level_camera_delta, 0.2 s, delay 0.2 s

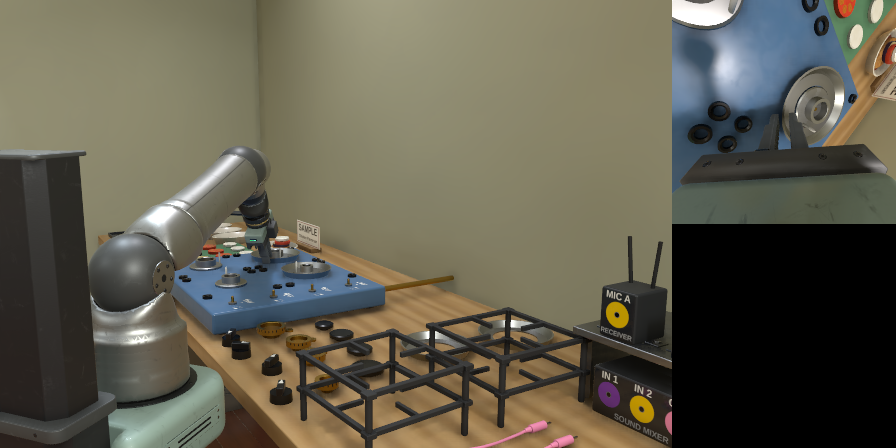R -190 380 1681, 11 87 48, 16 -49 85, 14. Base. Camera 1307, 0 17 99, 100 1 0

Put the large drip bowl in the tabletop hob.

R512455471499506500500 B500500500
